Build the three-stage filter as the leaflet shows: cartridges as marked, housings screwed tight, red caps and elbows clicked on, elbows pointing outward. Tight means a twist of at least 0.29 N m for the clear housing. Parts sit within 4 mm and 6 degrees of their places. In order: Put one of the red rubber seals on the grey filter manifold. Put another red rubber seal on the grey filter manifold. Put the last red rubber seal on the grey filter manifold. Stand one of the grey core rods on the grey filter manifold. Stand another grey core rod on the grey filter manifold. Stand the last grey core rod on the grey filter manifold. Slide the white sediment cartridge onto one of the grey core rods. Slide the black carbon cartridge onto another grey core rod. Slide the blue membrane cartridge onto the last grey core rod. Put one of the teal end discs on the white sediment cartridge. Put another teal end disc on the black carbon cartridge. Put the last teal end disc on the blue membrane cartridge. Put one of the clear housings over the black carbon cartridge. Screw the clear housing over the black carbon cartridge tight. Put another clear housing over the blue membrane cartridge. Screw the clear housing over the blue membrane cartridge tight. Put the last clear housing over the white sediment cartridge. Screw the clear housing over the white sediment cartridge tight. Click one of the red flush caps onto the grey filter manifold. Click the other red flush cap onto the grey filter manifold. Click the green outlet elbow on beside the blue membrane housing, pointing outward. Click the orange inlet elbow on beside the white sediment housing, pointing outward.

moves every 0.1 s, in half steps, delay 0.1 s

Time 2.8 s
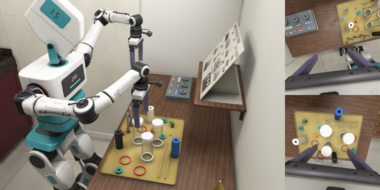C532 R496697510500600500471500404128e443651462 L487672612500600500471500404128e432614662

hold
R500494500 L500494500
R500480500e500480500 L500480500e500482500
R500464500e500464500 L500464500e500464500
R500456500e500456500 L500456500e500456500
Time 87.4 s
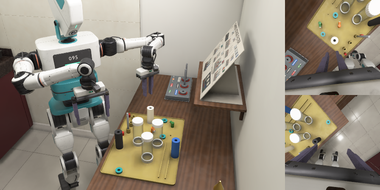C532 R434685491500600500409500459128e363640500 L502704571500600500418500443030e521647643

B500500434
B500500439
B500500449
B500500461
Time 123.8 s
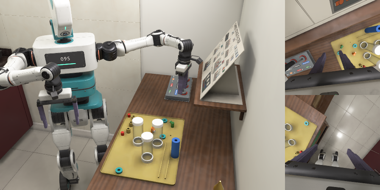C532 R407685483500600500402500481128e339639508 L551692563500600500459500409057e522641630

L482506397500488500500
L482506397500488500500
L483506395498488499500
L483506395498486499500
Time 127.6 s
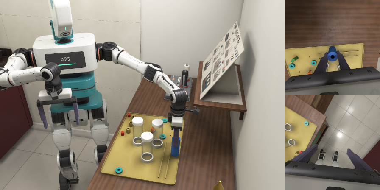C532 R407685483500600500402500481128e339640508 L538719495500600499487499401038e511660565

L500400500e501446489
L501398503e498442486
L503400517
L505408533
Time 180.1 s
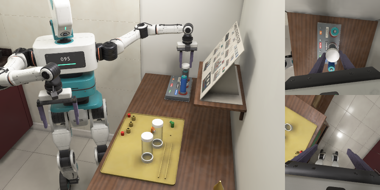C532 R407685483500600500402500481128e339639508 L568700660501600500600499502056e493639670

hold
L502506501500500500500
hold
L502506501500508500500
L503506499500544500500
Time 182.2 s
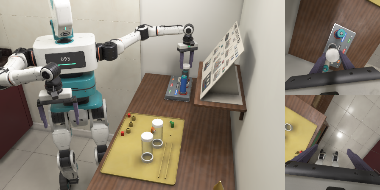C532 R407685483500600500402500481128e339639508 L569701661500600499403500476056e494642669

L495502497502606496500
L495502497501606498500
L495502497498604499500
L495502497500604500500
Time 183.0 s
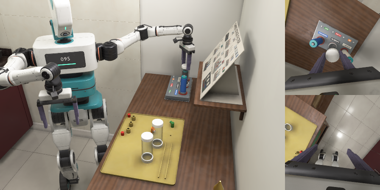C532 R407685483500600500402500481128e339639508 L569701661502600501465500593056e493642670

hold
L497502496499496502514
L501502498499484502513
L501502498499448502500
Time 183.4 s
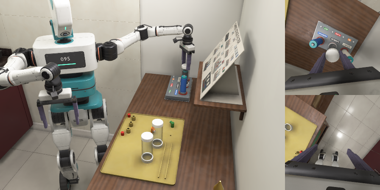C532 R407685483500600500402500481128e339639508 L569701661502600501463500593056e494642670

L501502498497414501500
L501502498497400501500
L499502502497398501500
L499500502500398500500
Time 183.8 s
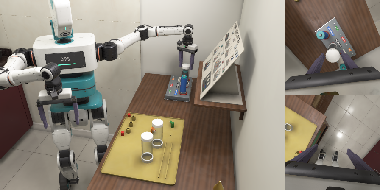C532 R407685483500600500402500481128e339639508 L569701660501600500415501553069e494642670

L500500500500398500500
L500500500498398499500
L500500500498398499500
L500500500497398501500
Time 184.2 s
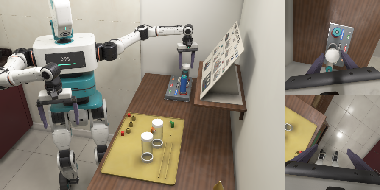C532 R407685483500600500402500481128e339639508 L569701661502600500405502468069e494642670

L500500500499400502500
L500500500500400500500
L500500500498398499500
L500500500498398499500
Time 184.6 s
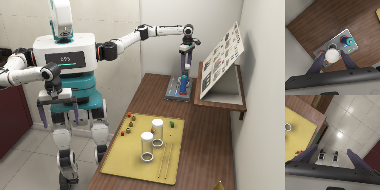C532 R407685483500600500402500481128e339639508 L569701660501600500447501415069e494642670

L500500500497398501500
L498500499497398501500
L498500499500398500500
L500500500500398500500
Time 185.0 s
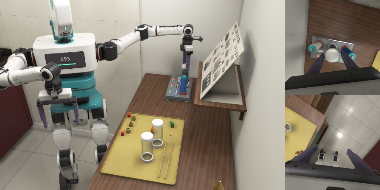C532 R407685483500600500402500481128e339639508 L569701660501600500522500403069e494642670

L500500500498398499500
L500500500498398499500e500490500
L500500500497400501500
L500500500498400499500
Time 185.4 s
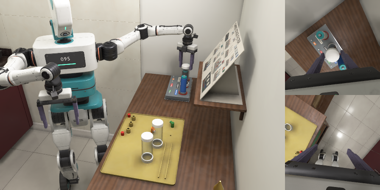C532 R407685483500600500402500481128e339639508 L569701661501600500589499455069e494640670

L500500500498398499500
L500500500498398499500
L500500500500398500500
L500500500499398502500
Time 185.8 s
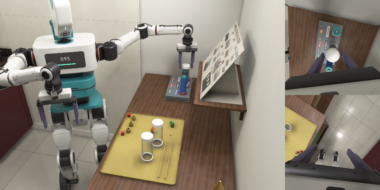C532 R407685483500600500402500481128e339639508 L569701660501600500598499522069e493640670

L500500500498404499482
L500500500498436499500
L500500500500478500500
L500500500500536500500
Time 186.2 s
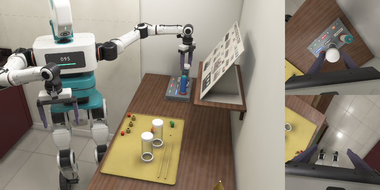C532 R407685483500600500402500481128e339639508 L569701660501600500570499572069e494639670

L500500500502582501500
L498500499502600501500
L498500499500604500500
L500500500500604500493
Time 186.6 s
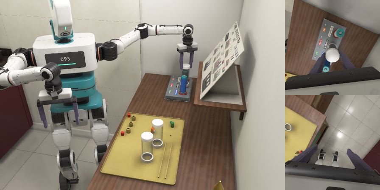C532 R407685483500600500402500481128e339639508 L569701661501600500598499519057e494639670

L500500500502604501500
L500500500502604501504
L501500498502604501500
L501500498502604501500
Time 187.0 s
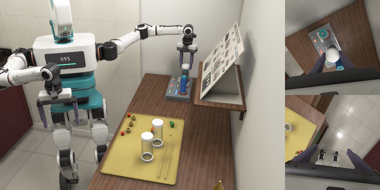C532 R407685483500600500402500481128e339639508 L569702661501600500576499435057e494641670

L500500500502606501500
L500500500502606501500
L501500498503604499500
L501500498503604499500
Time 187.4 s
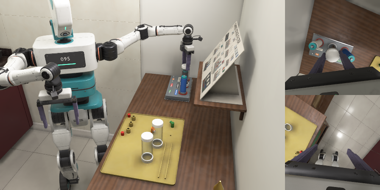C532 R407685483500600500402500481128e339639508 L569702661501600499516499401057e494641670

L501500498503604499500
L501500498504604500500
L501500498504604500500
L501500498504604497500
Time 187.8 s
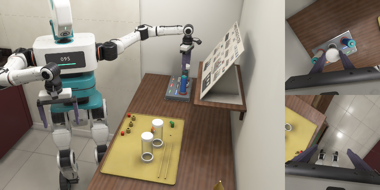C532 R407685483500600500402500481128e339639508 L569702661500600499441499420057e494642670

L501500498504604497500
L501500498504604497500
L501500498502606496500
L501500498502606496500
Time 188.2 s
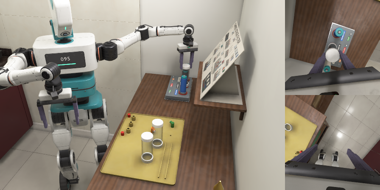C532 R407685483500600500402500481128e339639508 L569702661500600500401500486057e495642669

L499500497502604496500
L499500497499604497500
L499500497499604497500
L499500497499604497500
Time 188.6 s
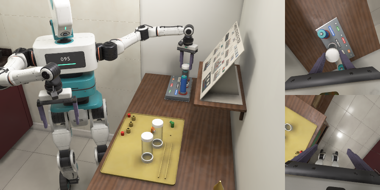C532 R407685483500600500402500481128e339639508 L569702661500600501421500562057e495642669

L499500497498598499500
L499500497498560499500
L499500497498520499500
hold
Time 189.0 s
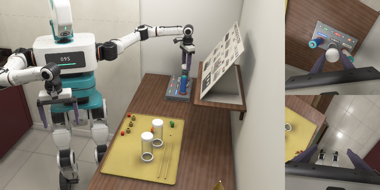C532 R407685483500600500402500481128e339639508 L569702661501600501467500594057e494643670

hold
L499500497497494501514
L501500498497482501512
L501500498498448499500
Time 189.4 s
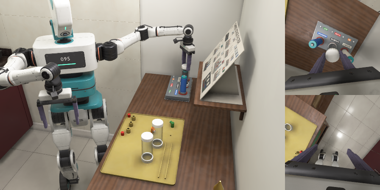C532 R407685483500600500402500481128e339639508 L569702661501600501464500593057e494643670

L501500498498414499500
L500500500498400499500
L500500500498398499500
L500500500498398499500
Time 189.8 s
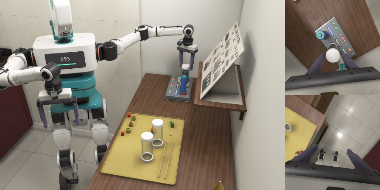C532 R407685483500600500402500481128e339639508 L569702660501600501416501553069e494642670

L500500500498398499500
L499500502498398499500
L499500502497398501500
L500500500499398502500
